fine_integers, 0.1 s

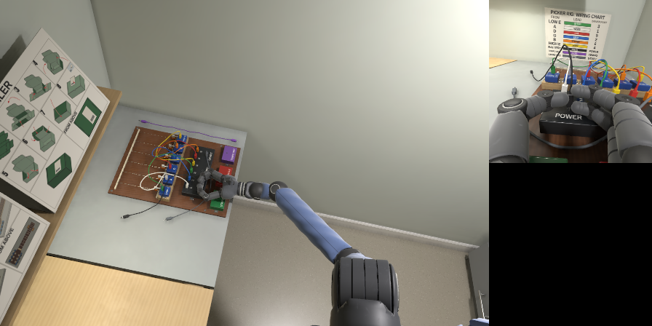R 548 -802 65, 99 0 -14, 1 -100 3, 3, tips 0 -14 159, 15 10 161, -15 12 162. Base. Camera 391 41 1557, -1 -56 -83, -98 -16 12
54752,-80223,6527,23539,388,20500,287,0,-1420,15934,1517,996,16063,-1517,1238,16160,0,0,0

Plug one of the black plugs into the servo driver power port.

55069,-80185,6491,23474,372,20594,0,0,226,14885,1517,-214,15341,-1517,-308,15310,0,-4,0
